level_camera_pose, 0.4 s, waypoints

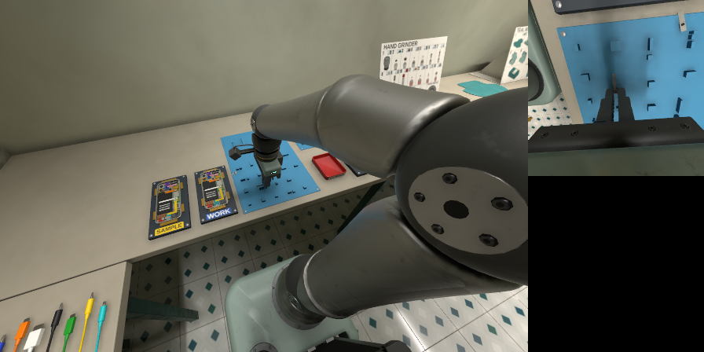R 7 454 360, 0 100 0, -33 0 95, 6. Camera 485, 0 76 65, 100 0 0
R502613340500600500467500595006

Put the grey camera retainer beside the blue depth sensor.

R474610345500600500467500594005
